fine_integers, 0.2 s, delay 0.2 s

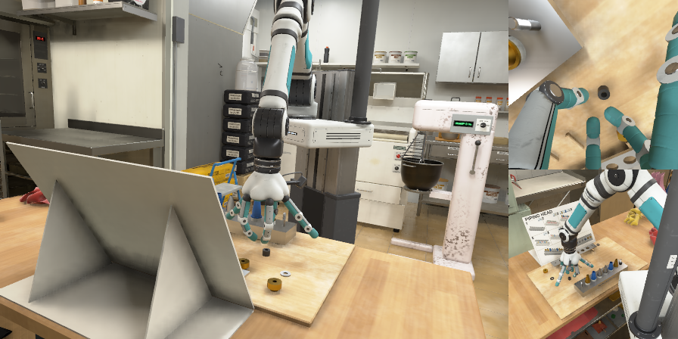R 421 407 57, 0 -1 -100, 82 57 0, 29, tips 0 -22 146, 112 -36 130, 13 18 146, -13 18 146, -110 -36 132. Base. Camera 830 1071 361, -48 -85 -19, -87 48 6
42106,40676,5690,14619,27764,-86,2851,0,-2247,14621,11163,-3598,13044,1336,1798,14603,-1291,1769,14599,-10955,-3551,13223,0,0,0

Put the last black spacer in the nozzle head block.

41827,42179,4384,14631,27790,41,2894,0,-2235,14628,11263,-3635,12960,1330,1863,14610,-1322,1832,14606,-11336,-3686,12835,-14,4,0
